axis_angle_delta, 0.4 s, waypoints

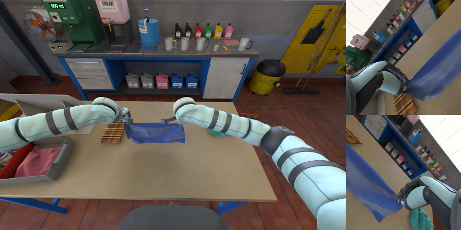R 490 -31 1024, 0 -1 -100, 100 0 0, 0, tips 12 37 102, 18 46 104, 5 46 104. L 490 216 1024, 0 0 -100, -100 0 0, 0, tips 15 -36 102, 17 -48 104, 3 -45 103. Base. Head 0 45. Camera 87 1 1503, 69 0 -72, 0 -100 0

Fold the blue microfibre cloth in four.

right position: 0.0 0.0 0.0; rotation: 0.17 -0.42 0.89 0.3; gripper: 0.0; thumb: 0.6 3.0 -1.9; index: -0.3 -2.1 -1.1; middle: -0.1 -0.9 -0.4
left position: 0.0 0.0 0.0; thumb: 0.3 -2.9 -1.9; index: 0.0 2.2 -1.2; middle: 0.1 0.8 -0.5
base: 0.0 -0.1 0.0
